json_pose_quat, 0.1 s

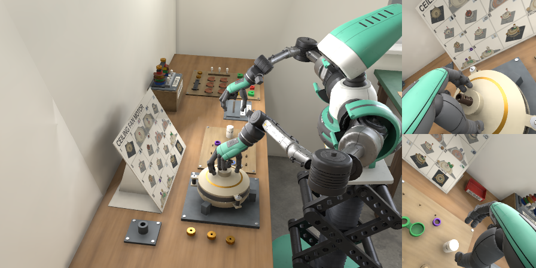R 448 -215 151, 0 1 -100, 100 1 0, 56, tips 15 11 124, 24 82 125, 7 82 126, -10 40 66, -21 39 60. L 461 184 119, 0 0 -100, -98 -19 0, 64, tips 15 -7 125, 24 -86 125, 6 -86 125, -10 -40 66, -21 -39 60. Base. Camera 456 1283 926, 7 -85 -52, -99 -10 3
{"right": {"position": [0.448, -0.215, 0.151], "rotation": [0.003, -0.703, -0.712, -0.003], "gripper": 0.056, "thumb": [0.015, 0.011, 0.124], "index": [0.024, 0.082, 0.125], "middle": [0.007, 0.082, 0.126], "ring": [-0.010, 0.040, 0.066], "little": [-0.021, 0.039, 0.060]}, "left": {"position": [0.461, 0.184, 0.119], "rotation": [0.002, -0.773, 0.635, 0.001], "gripper": 0.064, "thumb": [0.015, -0.007, 0.125], "index": [0.024, -0.086, 0.125], "middle": [0.006, -0.086, 0.125], "ring": [-0.010, -0.040, 0.066], "little": [-0.021, -0.039, 0.060]}, "base": [0.000, 0.000, 0.000]}

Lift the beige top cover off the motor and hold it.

{"right": {"position": [0.448, -0.215, 0.150], "gripper": 0.048, "thumb": [0.015, 0.019, 0.124], "index": [0.023, 0.078, 0.125], "middle": [0.007, 0.078, 0.125], "ring": [-0.010, 0.041, 0.066], "little": [-0.021, 0.039, 0.059]}, "left": {"position": [0.461, 0.184, 0.120], "gripper": 0.052, "thumb": [0.015, -0.015, 0.125], "index": [0.024, -0.078, 0.125], "middle": [0.006, -0.078, 0.125], "ring": [-0.010, -0.041, 0.066]}}
